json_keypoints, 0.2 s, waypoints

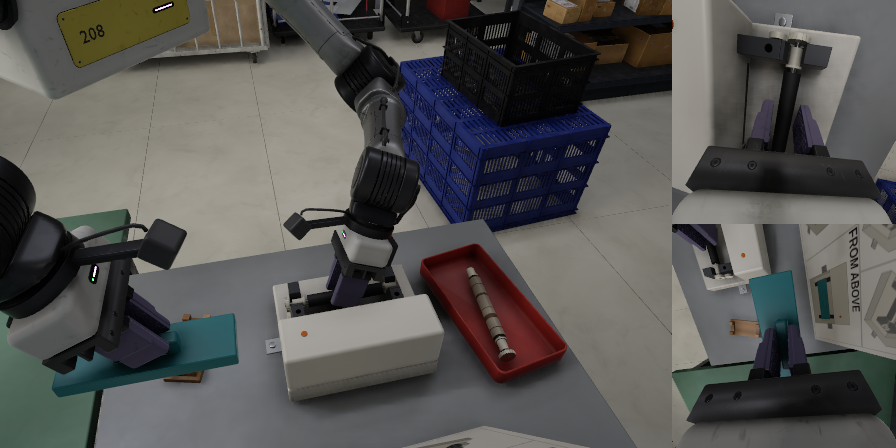R 433 -314 226, 30 30 -91, 71 -71 0, 13. L 478 -54 58, -9 -43 -90, -68 68 -26, 28. Base. Camera 713 -423 583, -41 62 -67, 84 55 -1
{"right": {"points": [397.1, -350.1, 335.0, 420.9, -302.6, 226.1, 444.4, -326.1, 226.1]}, "left": {"points": [488.6, -1.9, 165.8, 461.4, -37.3, 51.9, 493.9, -69.8, 64.1]}, "base": [0.0, 0.0, 0.000]}

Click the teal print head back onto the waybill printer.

{"right": {"points": [404.6, -320.0, 329.2, 432.9, -277.0, 220.4, 447.3, -291.4, 220.4]}, "left": {"points": [488.9, -1.7, 192.8, 461.8, -37.1, 78.9, 494.4, -69.6, 91.2]}}
